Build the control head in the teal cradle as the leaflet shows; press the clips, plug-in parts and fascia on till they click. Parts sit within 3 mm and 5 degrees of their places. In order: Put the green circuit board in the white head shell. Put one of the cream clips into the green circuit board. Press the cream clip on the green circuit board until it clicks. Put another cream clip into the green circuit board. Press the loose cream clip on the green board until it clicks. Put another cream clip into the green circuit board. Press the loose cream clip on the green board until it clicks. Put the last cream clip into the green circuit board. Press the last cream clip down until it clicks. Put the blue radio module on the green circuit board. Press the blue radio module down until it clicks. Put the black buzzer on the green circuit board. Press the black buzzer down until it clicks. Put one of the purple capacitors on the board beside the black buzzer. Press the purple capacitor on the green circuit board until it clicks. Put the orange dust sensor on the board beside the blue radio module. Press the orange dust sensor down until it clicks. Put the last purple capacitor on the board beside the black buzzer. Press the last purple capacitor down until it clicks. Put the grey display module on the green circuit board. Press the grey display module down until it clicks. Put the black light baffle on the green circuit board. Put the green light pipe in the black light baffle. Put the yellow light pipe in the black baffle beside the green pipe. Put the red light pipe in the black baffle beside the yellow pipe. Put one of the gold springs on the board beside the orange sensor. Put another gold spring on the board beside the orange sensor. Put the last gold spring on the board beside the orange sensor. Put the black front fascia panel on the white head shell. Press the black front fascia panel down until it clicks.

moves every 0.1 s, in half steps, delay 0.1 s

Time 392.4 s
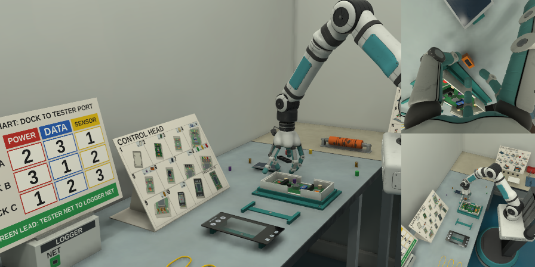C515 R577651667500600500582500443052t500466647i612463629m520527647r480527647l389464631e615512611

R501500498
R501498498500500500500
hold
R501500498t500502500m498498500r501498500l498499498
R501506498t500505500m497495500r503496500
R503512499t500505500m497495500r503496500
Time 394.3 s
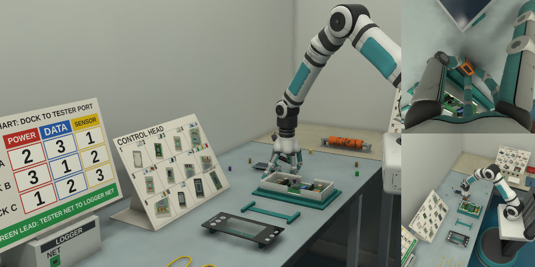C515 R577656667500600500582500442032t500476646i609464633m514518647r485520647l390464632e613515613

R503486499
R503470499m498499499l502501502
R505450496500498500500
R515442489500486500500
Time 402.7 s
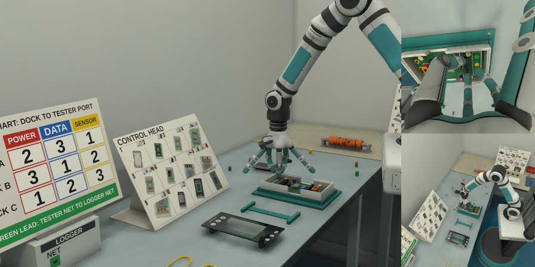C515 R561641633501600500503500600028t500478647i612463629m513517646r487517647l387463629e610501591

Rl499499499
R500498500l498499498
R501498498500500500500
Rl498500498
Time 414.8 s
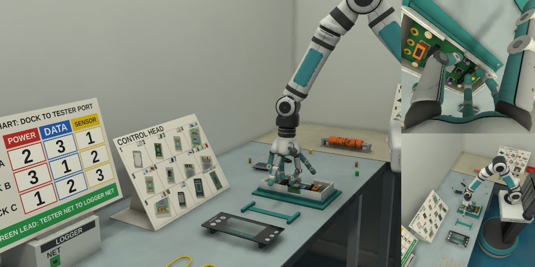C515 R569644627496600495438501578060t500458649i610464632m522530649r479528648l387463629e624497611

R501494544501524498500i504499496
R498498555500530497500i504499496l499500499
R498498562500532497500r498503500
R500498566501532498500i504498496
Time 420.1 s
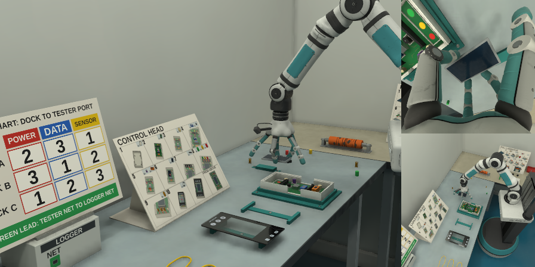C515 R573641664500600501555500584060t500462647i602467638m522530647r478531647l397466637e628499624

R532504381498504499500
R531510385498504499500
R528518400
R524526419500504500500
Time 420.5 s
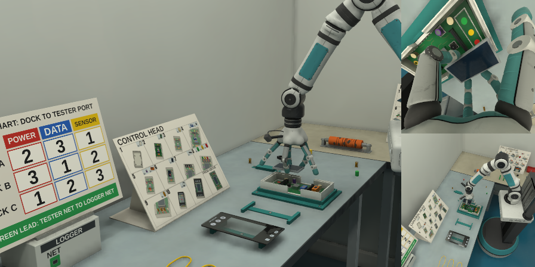C515 R580642639500600501557499582060t500462647i602467638m522530647r478531647l398467638e630494614

R517522448
R509514472
R504506491497500500500
R504500498
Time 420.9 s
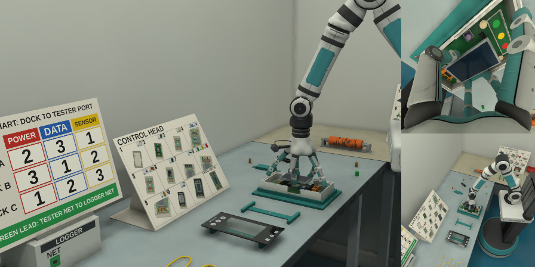C515 R582647629500600501558499581060t500462647i602467638m522530647r478531647l398467638e628495611

hold
hold
hold
hold
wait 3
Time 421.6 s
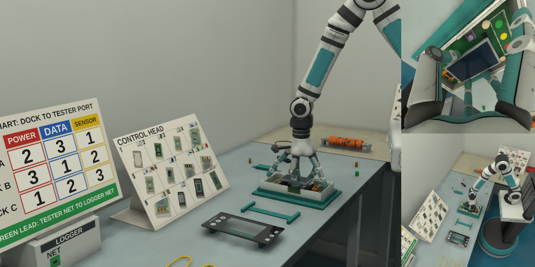C515 R583647629500600500558499581060t500462647i602467638m522530647r478531647l398467638e628495611

R503504502
R503510502500500503500
R502510501
R502510501
R502508501r501496500
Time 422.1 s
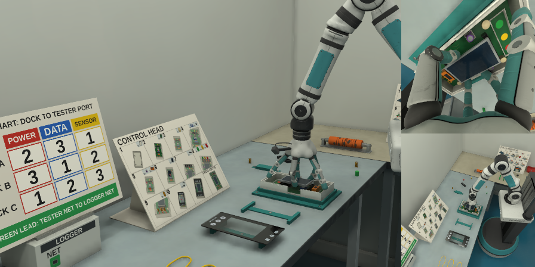C515 R583649629499600501558500581060t500462647i602467638m522530647r478531647l398467638e626496612

R502506501
R503506500
hold
hold
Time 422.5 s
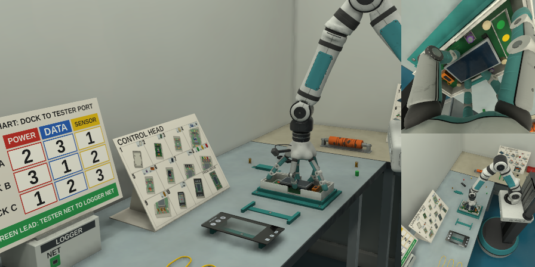C515 R582650629500600500558500581060t500462647i602467638m522530647r477530647l396467636e625497613

hold
R502498501500500500500
hold
hold
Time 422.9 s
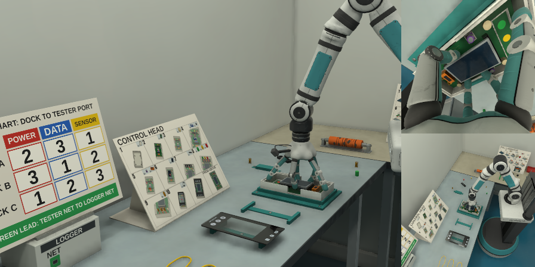C515 R582650629501600498558501581060t500462647i602467638m522530647r477530647l397467637e625497613

R503498500
hold
Rt500503499m499497499r501498499l501500501
R502500501t500501500m500499500r500499500l501500500
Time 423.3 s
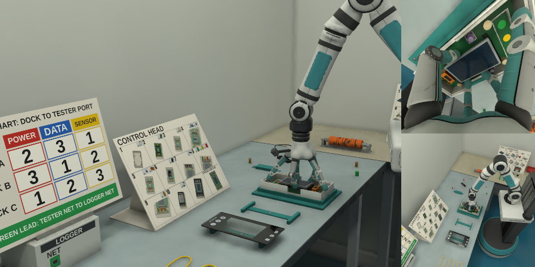C515 R583650629501600499558500581060t500461647i602467638m522530647r477530647l397467637e625497613

Rt500499500m500501500r500501500l500500499
Rm501501500r499501500l501500500
Rt500499500m501501500r499501500
Rt500499500m501501500r499501500l499500500
Rt500498500m501501500r499501500
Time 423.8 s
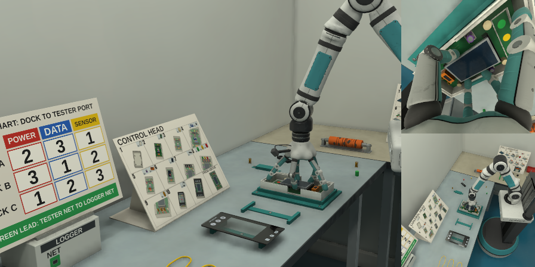C515 R583650629500600499558500581063t500460647i602467638m523532647r477531647l396467636e625497613

Rt500499500m501501500r499501500l501501502
Rt500501500
R503494500502500501500t500501500
R504488501503500502500l503500502
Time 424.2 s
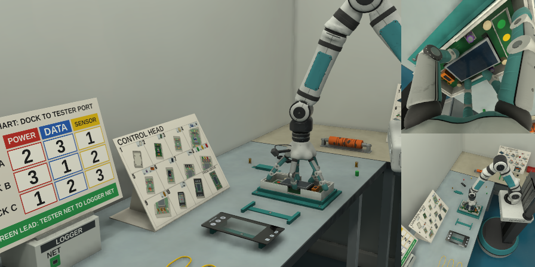C515 R583650629500600500558500581065t500459647i602467638m524532647r476532647l396467637e626496612

R503486502l504501502
R502486501i502499498m500501500r499501500l498499498
R502490501i506498495r500501500l493497494
Ri508497494r500500499l491497493
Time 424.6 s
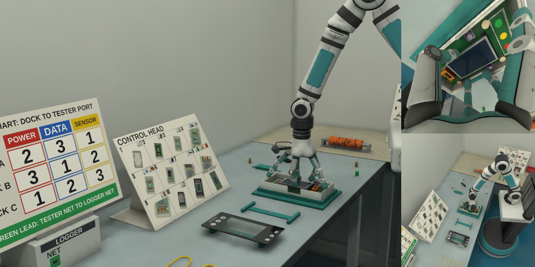C515 R583647629500600501558500581066t500459647i604466636m524533647r475533648l396467636e628495611

Ri507498495m500500499r501500499l492497494
Ri505499496
Rt500503500m498497500r502498500l497499497
R499498502t500506500m496495500r504495500
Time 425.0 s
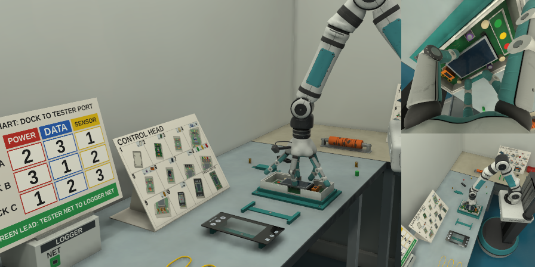C515 R583647629500600501558500581064t500460647i611464631m523533646r476533647l389464631e628495611

R495498504t500509500i502499498m495492500r506492500
R494498505t500508500m494491500r507491500
R494498505498498499500t500506500m497496500r503496500
R495498504t500505500m497496500r503496500
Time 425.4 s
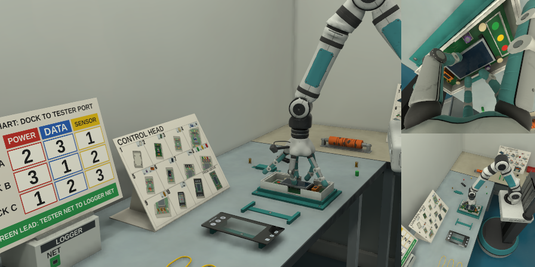C515 R581647630500600500558500582044t500470647i612464630m518524647r483524647l390464632e627496612

R495498504t500503499i499500500m499498499r501498499l498499498
Rt500503499i498501502m498498499r502497499l499500499
R500500500i501500499m500499500r501499500l497499497
R502506501t500500501i504499496m500499500
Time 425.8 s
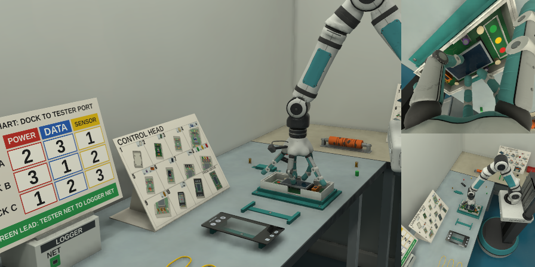C515 R580647630500600500558500582038t500473646i610464632m516522646r484522646l391465633e626496612

R502512501i503499497m500500501
R502516501t500499500i503499497
R503520500i503499497l496499496
R503520500
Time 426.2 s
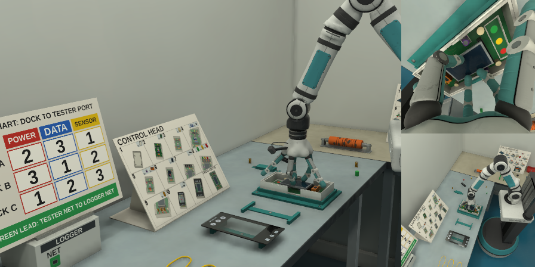C515 R580648630500600500558500582038t500473646i611464631m516522646r484522646l390464632e625497613

Rr500500501
Rt500501500i501500499m499499500r500499500l499499499
Ri499500501l500499500
R503514500i500499500m499500500
R503494500t500496501i501499499m502503501r498503501
R502476504t500488501i502499498m506509501r493509501l498500498
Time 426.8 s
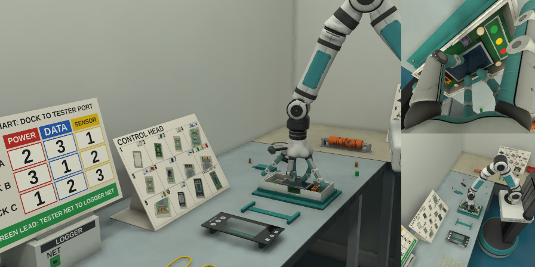C515 R580648630500600500558500582038t500473646i610464631m516522646r484522646l390464631e626497612

R501470516500502503500t500484501i502500498m509512501r491513501
R503476534500506503500m507510500
R503488566498512503500l496499497
R500496598497516505500i503499497m502503500
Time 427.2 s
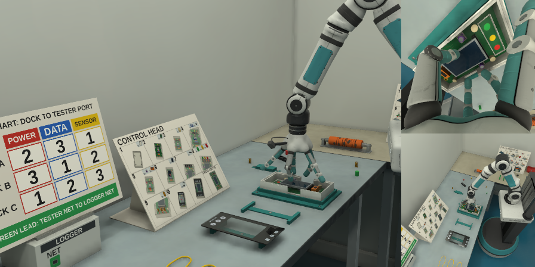C515 R580644635499600500560501580067t500458647i610464632m524533647r476533647l390464632e630495615

R501500625495520507500l498499497
R501500639495522507500l499500499
R503498643495522507500
R503498643497522508500
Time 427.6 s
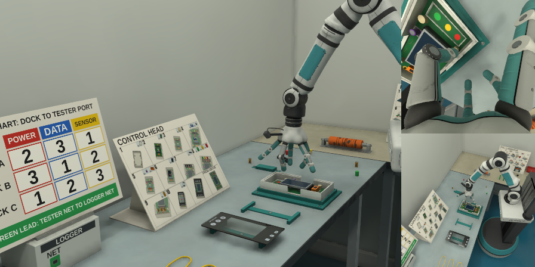C515 R579644663494600496572507570070t500457647i611464631m525535647r475535647l387463629e630500630

R500498644497522508500
R498500643495522507500
R499508641495522507500
R501518635495522507500
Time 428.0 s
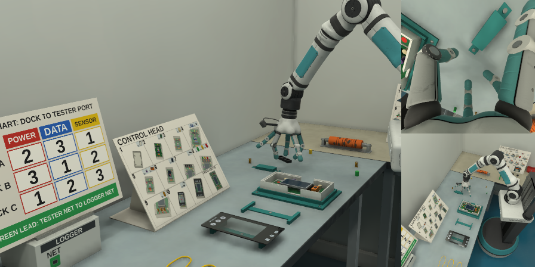C515 R579644695488599494582514556070t500457647i612464630m525535647r475535647l387464629e631510646

R503528619495520507500
R501532593497516505500
R500524559498510503500
R499512529500506503500
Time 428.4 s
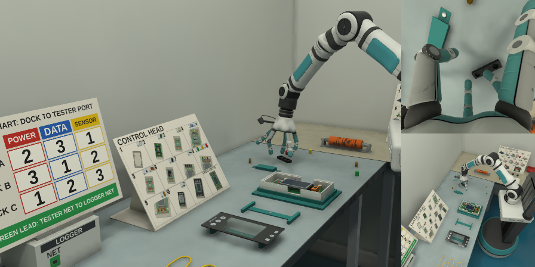C515 R579650719483598491588519544070t500457647i612464630m525535647r475535647l387464629e631524659

R500502510
hold
hold
hold
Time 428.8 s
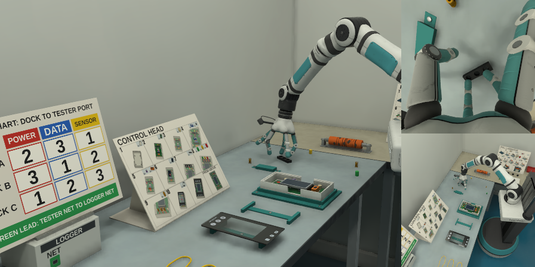C515 R579651721482598492588520542070t500457647i612464630m525535647r475535647l387464629e631525659

hold
hold
R499498494
hold
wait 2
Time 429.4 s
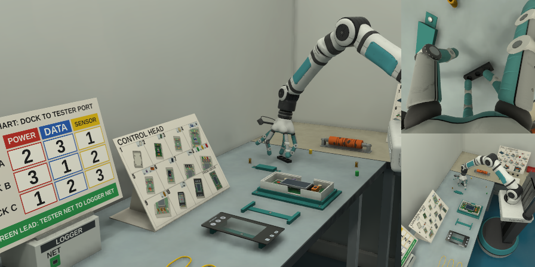C515 R578651721482598492588520542070t500457647i612464630m525535647r475535647l387464629e631525659

R500502500
R499506502
R500512500
R501512498
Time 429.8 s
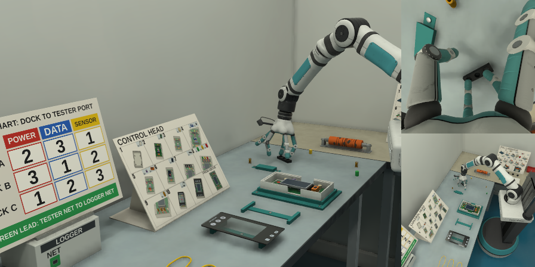C515 R578653721482598492588520542070t500457647i612464630m525535647r475535647l387464629e631527660

R501506498
hold
hold
R501500498t500502500i501500499m499498500r501498500
Rt500506500m497496500r503495500
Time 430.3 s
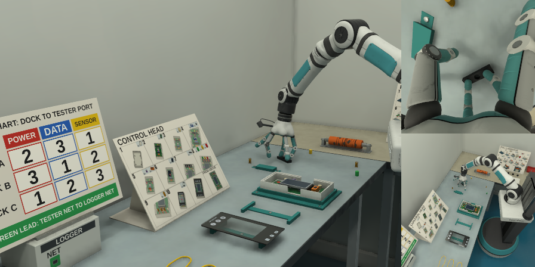C515 R578654721482598492588520542069t500457647i611464631m525534647r475534647l387464629e630527660

R503500500m497496500
Rt500506500i502499498m497496500r504495500
R503498500t500505500m497496500r503496500
R503498500t500503499i502499498m498498499r503498499l501500501
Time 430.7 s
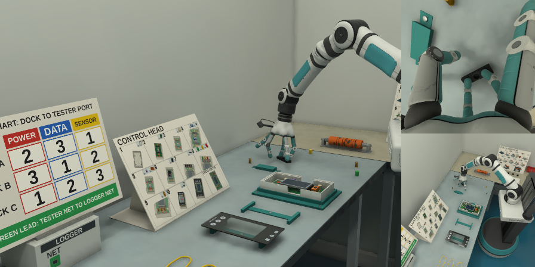C515 R578655722482598492588520542057t500465647i611464631m523530647r478529647l387464629e631527660

Rt500502499i499500501m497498499r503498499l505501504
Ri497501503l506502505
Ri496501503l506502505
Ri497501503l505502504
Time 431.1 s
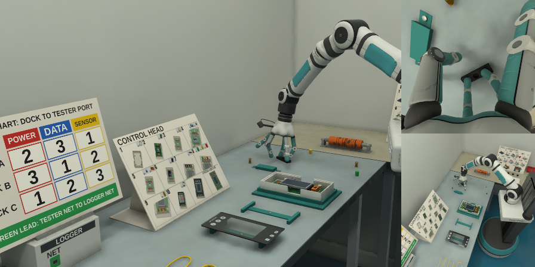C515 R578655722482598492588520542055t500467646i609464633m523529647r478528647l392465633e631527660

Rl504501504
Ri497501503l504501503
R501496498i498501502
R500490497i499500501l501500500
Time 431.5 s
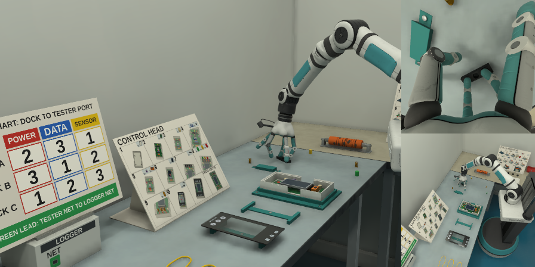C515 R578655722482598492588520542055t500467646i606465635m523529647r478528647l397467638e631527660

R500480493500496500500r503499499l501500501
R499460480501486498500i501500499
R497442462504472498500
R494436432508450496500l500501500
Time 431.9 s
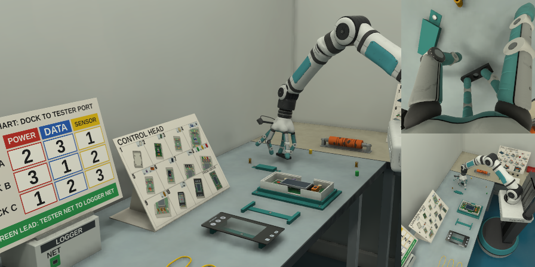C515 R578647718484598491583518552055t500467646i605466636m523529647r478528647l398466638e631521656

R489440407509434494500m497499499l499500499
R488456392506424495500
R486474383505420493500l501500500
R486488380502418494500
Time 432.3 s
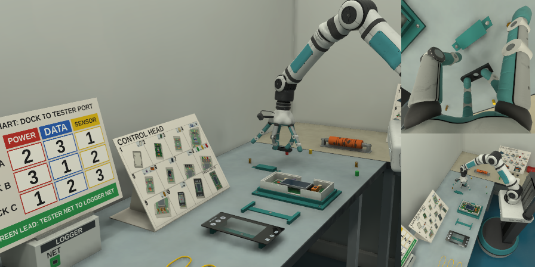C515 R575638695493599491544511589054t500467646i603467637m523529646r478528647l397467638e630508643

R487496382500418493500
R489498383499418494500
R487498382496420495500
R487498382493420495500
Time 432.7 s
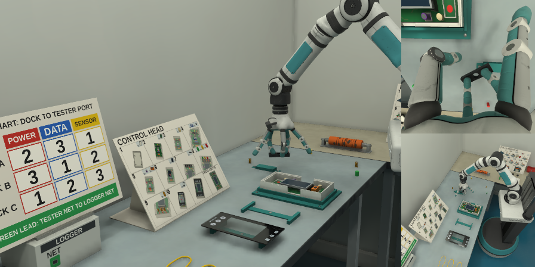C515 R573637669504599490484510598054t500467646i603467637m523529646r478528647l399467638e627503630

R486498383492420494500
R487500389491422496500
R490502398490426498500
R493508422491442496500
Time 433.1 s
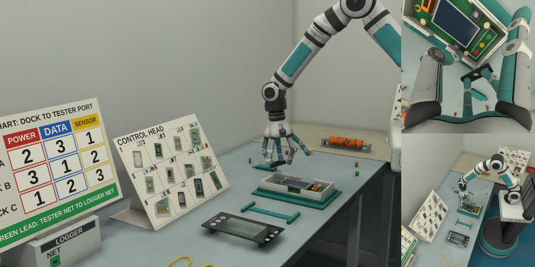C515 R570638645513599489432517571054t500467646i603467637m523529646r478528647l399467638e623501620

R495518448492460497500
R498530472494478498500
R500534490
R503526500497498500500
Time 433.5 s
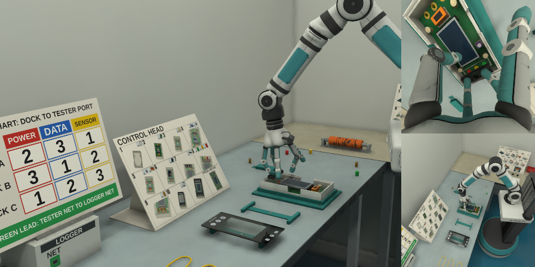C515 R569644637518598489419521555054t500467646i603467637m523529646r478528647l399467638e618504618

R503514502499500502500
R502506501
hold
R502498501
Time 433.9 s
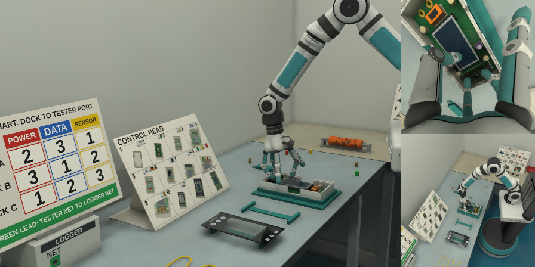C515 R569646637517598488419521555054t500467646i603467637m523529646r478528647l399467638e617505619

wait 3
R503498502
hold
R503498502
hold
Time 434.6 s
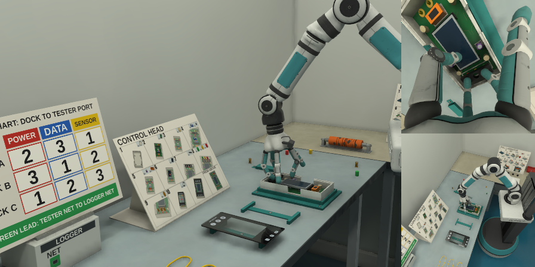C515 R569646637517598488419521555054t500467646i603467637m523529646r478528647l399467638e617505619

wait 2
R502504501500498500500
R500510500
R500512500500498500500
R502510501
